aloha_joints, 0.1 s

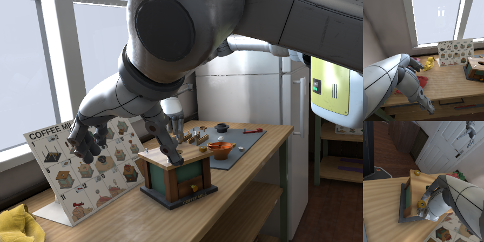R joints 74 75 -95 97 -45 50 96, 530 -249 158, -1 -1 -100, -9 100 -1, 10, tips 15 31 134, 17 67 135, 7 48 67, -11 47 60. L joints 22 80 0 105 110 -67 12, 582 418 343, -9 -50 -86, -94 33 -10, 104, tips 9 10 133, 25 -112 135, 6 -113 135, -11 -113 131. Torso joints 751. Base. Camera 514 845 473, 0 -97 -23, -100 2 -8
[0.393, 1.391, 0.003, 1.829, 1.927, -1.172, 0.214, 1.00, 0.009, 0.010, 0.133, 0.025, -0.112, 0.135, 0.006, -0.113, 0.135, -0.011, -0.113, 0.131, 1.284, 1.311, -1.655, 1.695, -0.780, 0.879, 1.682, 0.10, 0.015, 0.031, 0.134, 0.017, 0.067, 0.135, 0.007, 0.048, 0.067, -0.011, 0.047, 0.060, 0.751, 0.000, 0.000, 0.000]

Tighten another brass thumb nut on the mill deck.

[0.395, 1.390, 0.001, 1.829, 1.925, -1.173, 0.215, 1.00, 0.009, 0.010, 0.133, 0.025, -0.112, 0.135, 0.007, -0.113, 0.135, -0.011, -0.113, 0.131, 1.334, 1.411, -1.756, 1.857, -0.921, 0.521, 2.159, 0.00, 0.016, 0.044, 0.130, 0.019, 0.054, 0.130, 0.007, 0.049, 0.067, -0.011, 0.047, 0.060, 0.751, 0.000, 0.000, 0.000]
